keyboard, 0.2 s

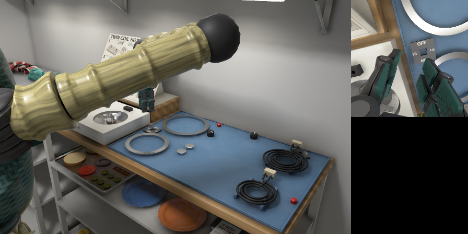R -119 468 1162, -1 100 0, 35 1 -94, 38. Base. Camera 1444, 0 41 91, 100 0 0

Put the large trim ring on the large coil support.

> d45 f1 s18
